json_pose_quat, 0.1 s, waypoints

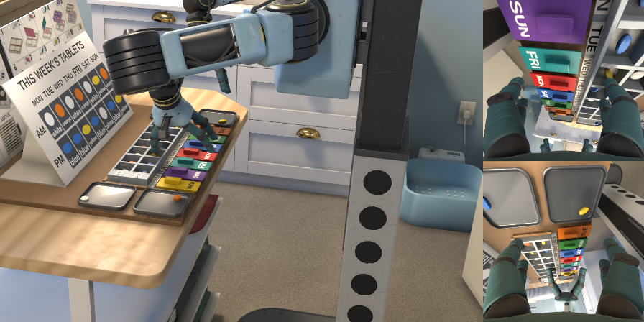R 344 -187 890, -13 44 -89, -99 -2 14, 112, tips 18 -66 131, 19 66 131, -19 66 131, -19 -66 131. L 324 24 838, -12 -44 -89, 99 1 -14, 112, tips 18 66 131, 19 -66 131, -19 -66 131, -19 66 131. Base. Camera -85 1421 1492, 17 -88 -43, -98 -21 3
{"right": {"position": [0.344, -0.187, 0.890], "rotation": [0.109, -0.682, 0.692, 0.208], "gripper": 0.112, "thumb": [0.018, -0.066, 0.131], "index": [0.019, 0.066, 0.131], "middle": [-0.019, 0.066, 0.131], "ring": [-0.019, -0.066, 0.131]}, "left": {"position": [0.324, 0.024, 0.838], "rotation": [0.110, 0.673, 0.701, -0.206], "gripper": 0.112, "thumb": [0.018, 0.066, 0.131], "index": [0.019, -0.066, 0.131], "middle": [-0.019, -0.066, 0.131], "ring": [-0.019, 0.066, 0.131]}, "base": [0.000, 0.000, 0.000]}

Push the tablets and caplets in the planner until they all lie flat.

{"right": {"rotation": [0.109, -0.683, 0.691, 0.208], "thumb": [0.019, -0.065, 0.131]}, "left": {"position": [0.321, 0.024, 0.836], "rotation": [0.111, 0.677, 0.698, -0.206]}, "base": [0.001, 0.000, 0.001]}
